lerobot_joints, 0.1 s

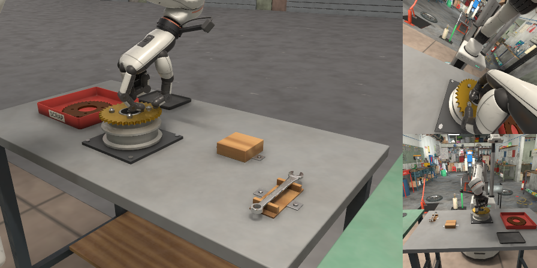R joints 2 42 64 -49 143 135, 596 -15 82, 0 0 -100, -97 23 0, 8, tips 24 46 154, 25 87 156, 9 63 91, -14 59 81, -31 58 74. Torso joints 409. Base. Camera 18 -751 409, 66 64 -39, 69 -73 -1
{"j1.pos": 2.2, "j2.pos": 41.5, "j3.pos": 64.2, "j4.pos": -49.2, "j5.pos": 143.3, "j6.pos": 135.0, "grip.pos": 6, "thumb_x.pos": 23.9, "thumb_y.pos": 46.1, "thumb_z.pos": 154.4, "index_x.pos": 25.0, "index_y.pos": 86.9, "index_z.pos": 156.5, "middle_x.pos": 9.0, "middle_y.pos": 63.4, "middle_z.pos": 91.5, "ring_x.pos": -14.2, "ring_y.pos": 59.2, "ring_z.pos": 81.0, "little_x.pos": -31.4, "little_y.pos": 58.1, "little_z.pos": 73.7, "t1.pos": 408.7, "forward.pos": 0.0, "left.pos": 0.0, "turn_left.pos": 0.0}

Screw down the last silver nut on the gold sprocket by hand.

{"j1.pos": -2.4, "j2.pos": 40.0, "j3.pos": 66.7, "j4.pos": -60.0, "j5.pos": 142.0, "j6.pos": 117.2, "grip.pos": 6, "thumb_x.pos": 24.3, "thumb_y.pos": 45.7, "thumb_z.pos": 153.9, "index_x.pos": 24.8, "index_y.pos": 88.1, "index_z.pos": 156.5, "middle_x.pos": 9.0, "middle_y.pos": 61.4, "middle_z.pos": 102.5, "ring_x.pos": -14.3, "ring_y.pos": 57.3, "ring_z.pos": 90.0, "little_x.pos": -30.4, "little_y.pos": 56.1, "little_z.pos": 81.6, "t1.pos": 408.7, "forward.pos": 0.1, "left.pos": 0.0, "turn_left.pos": 0.0}
